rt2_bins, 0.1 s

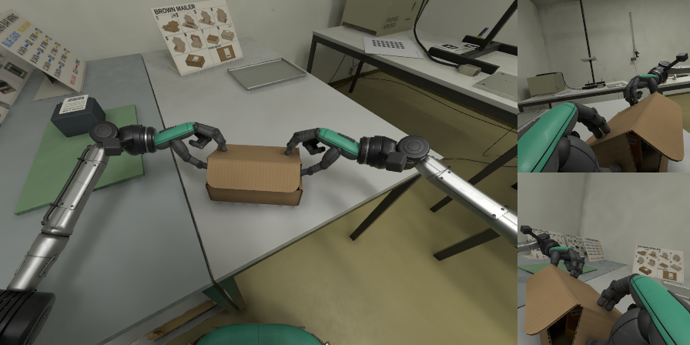R 527 -96 831, -3 71 -71, 68 53 51, 45, tips 15 17 125, 24 76 125, 7 78 126, -10 40 66, -21 39 59. L 545 112 831, -14 -70 -70, -59 63 -51, 44, tips 16 -17 124, 24 -76 125, 7 -78 126, -10 -40 66, -22 -39 59. Base. Head 0 34. Camera 201 0 1172, 65 0 -76, 0 -100 0

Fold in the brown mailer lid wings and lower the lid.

0 128 127 126 117 127 140 146 128 128 128 128 128 128 128 128 128 128 128 128 128 128 128 128 130 126 136 126 119 145 128 128 128 128 128 128 128 128 128 128 128 128 128 128 128 128 128 128 128 128
